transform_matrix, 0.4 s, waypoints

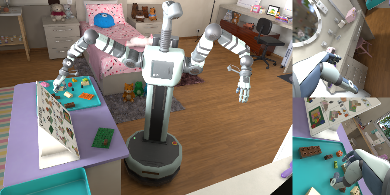R 228 -670 863, 0 0 -100, 88 -47 0, 25, tips 13 14 90, 13 65 91, 5 37 62, -8 34 55. L 323 458 1041, 0 0 -100, -100 0 0, 81, tips 13 10 103, 18 -89 104, 3 -90 105, -11 -90 102. Base. Camera 1481 18 1688, -84 -7 -53, -12 99 6
right matrix: 0.467 0.884 0.004 0.228 0.884 -0.467 0.002 -0.670 0.004 0.003 -1.000 0.863; gripper: 0.025; thumb: 0.013 0.014 0.090; index: 0.013 0.065 0.091; middle: 0.005 0.037 0.062; ring: -0.008 0.034 0.055
left matrix: 0.000 -1.000 -0.002 0.323 -1.000 0.000 -0.001 0.458 0.001 0.002 -1.000 1.041; gripper: 0.081; thumb: 0.013 0.010 0.103; index: 0.018 -0.089 0.104; middle: 0.003 -0.090 0.105; ring: -0.011 -0.090 0.102
base: 0.000 0.000 0.000

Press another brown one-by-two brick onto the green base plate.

right matrix: 0.526 0.850 0.010 0.191 0.850 -0.526 -0.011 -0.753 -0.004 0.014 -1.000 0.844; index: 0.013 0.065 0.092; middle: 0.005 0.036 0.062
left matrix: 0.000 -1.000 -0.002 0.324 -1.000 0.000 -0.001 0.458 0.001 0.002 -1.000 1.041
